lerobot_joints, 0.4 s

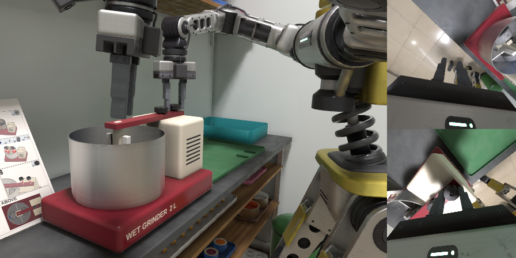R joints 112 29 -111 102 -73 77 120, 430 -100 245, 0 0 -100, -80 -60 0, 33. L joints 99 69 -86 108 -87 97 45, 421 330 291, 10 1 -100, 10 -100 0, 25. Torso joints 425. Base. Camera 269 735 348, 12 -97 -20, -99 -13 3
{"right_j1.pos": 112.0, "right_j2.pos": 29.3, "right_j3.pos": -111.0, "right_j4.pos": 101.6, "right_j5.pos": -72.8, "right_j6.pos": 77.2, "right_j7.pos": 120.2, "right_grip.pos": 30, "left_j1.pos": 99.3, "left_j2.pos": 69.2, "left_j3.pos": -85.8, "left_j4.pos": 108.2, "left_j5.pos": -86.7, "left_j6.pos": 97.4, "left_j7.pos": 44.9, "left_grip.pos": 23, "t1.pos": 424.6, "forward.pos": 0.0, "left.pos": 0.0, "turn_left.pos": 0.0}

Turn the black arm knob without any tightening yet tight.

{"right_j1.pos": 112.7, "right_j2.pos": 29.1, "right_j3.pos": -112.1, "right_j4.pos": 101.6, "right_j5.pos": -72.2, "right_j6.pos": 76.3, "right_j7.pos": 122.6, "right_grip.pos": 21, "left_j1.pos": 99.3, "left_j2.pos": 69.1, "left_j3.pos": -85.8, "left_j4.pos": 108.1, "left_j5.pos": -86.7, "left_j6.pos": 97.4, "left_j7.pos": 44.9, "left_grip.pos": 23, "t1.pos": 424.7, "forward.pos": 0.0, "left.pos": 0.0, "turn_left.pos": 0.0}
